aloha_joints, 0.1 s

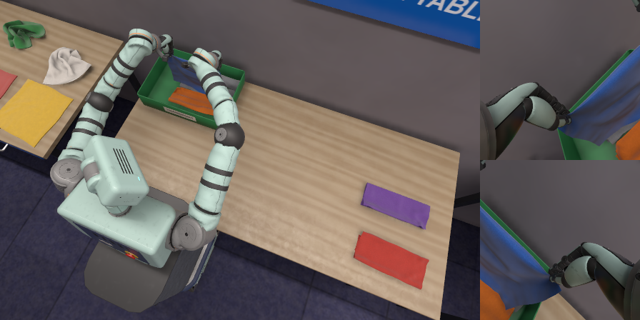R joints 128 33 -101 58 108 -69 75, 719 -25 242, 11 0 -99, 99 1 11, 0, tips 13 33 105, 21 38 104, 3 39 106. L joints 89 38 -25 72 74 -111 67, 717 179 243, 12 1 -99, -99 -1 -12, 0, tips 13 -29 105, 17 -39 104, 5 -39 106. Torso joints 154. Base. Camera 92 -384 1122, 32 13 -94, 38 -93 0
[1.553, 0.666, -0.443, 1.261, 1.284, -1.929, 1.166, 0.00, 0.013, -0.029, 0.105, 0.017, -0.039, 0.104, 0.005, -0.039, 0.106, 2.240, 0.575, -1.771, 1.008, 1.879, -1.200, 1.315, 0.00, 0.013, 0.033, 0.105, 0.021, 0.038, 0.104, 0.003, 0.039, 0.106, 0.154, 0.000, 0.000, 0.000]

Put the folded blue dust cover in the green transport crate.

[1.528, 0.659, -0.426, 1.283, 1.304, -1.971, 1.188, 0.00, 0.015, -0.049, 0.098, 0.016, -0.029, 0.100, 0.004, -0.032, 0.102, 2.248, 0.582, -1.805, 1.041, 1.910, -1.191, 1.325, 0.00, 0.014, 0.052, 0.097, 0.017, 0.030, 0.100, 0.005, 0.033, 0.103, 0.154, 0.000, 0.000, 0.000]
